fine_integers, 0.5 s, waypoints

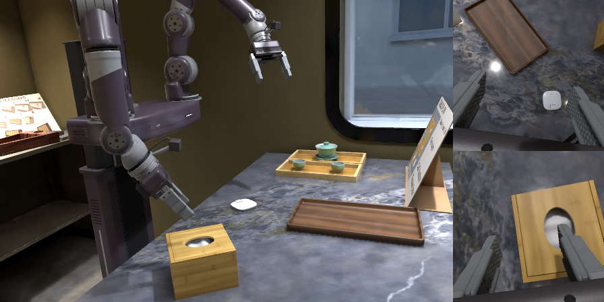R 355 -301 162, 43 37 -82, 65 -76 0, 65. L 418 183 419, 42 -38 -82, -67 -74 0, 94. Base. Camera 823 -949 503, -45 85 -26, 89 45 -8
35506,-30061,16156,-26420,-9818,-8235,6548,41797,18288,41887,26180,-10150,8164,9400,0,0,0

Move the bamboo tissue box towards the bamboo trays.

36931,-28950,9206,-26419,-9813,-8227,6548,41849,18245,41874,26186,-10151,8161,9400,-13,7,5
